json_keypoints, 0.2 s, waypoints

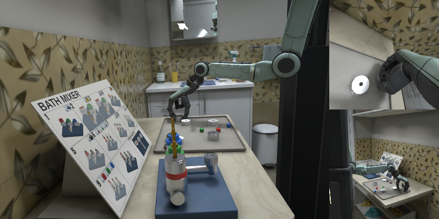R 198 -522 31, 0 0 -100, 22 -98 0, 37, tips 20 28 149, 30 84 150, 8 84 150, -13 48 75. Base. Camera 1104 140 337, -75 -62 -23, -63 78 -7
{"arm": {"points": [198.2, -521.6, 150.7, 191.7, -494.2, 30.7, 204.2, -549.5, 30.8], "thumb": [19.7, 28.3, 148.6], "index": [30.5, 83.9, 150.3], "middle": [8.0, 84.3, 149.7], "ring": [-13.2, 48.3, 75.3]}, "base": [0.0, 0.0, 0.000]}

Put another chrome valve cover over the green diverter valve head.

{"arm": {"points": [198.2, -521.6, 150.9, 193.4, -501.6, 30.9, 202.5, -542.0, 30.9], "thumb": [20.6, 36.9, 147.7], "index": [29.8, 77.9, 149.3], "middle": [8.1, 79.6, 148.8], "ring": [-13.2, 48.3, 72.3]}, "base": [-0.1, 0.0, 0.000]}
